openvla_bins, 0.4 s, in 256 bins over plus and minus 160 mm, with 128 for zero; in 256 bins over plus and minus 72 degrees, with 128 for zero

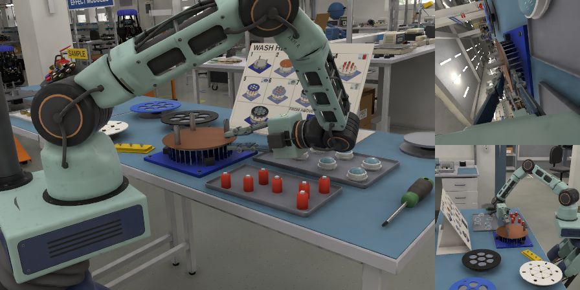R 43 -12 1061, -77 6 64, 22 96 17, 20. Base. Camera 371, -6 -95 -30

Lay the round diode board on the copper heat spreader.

140 128 119 128 128 128 37 128 128 128
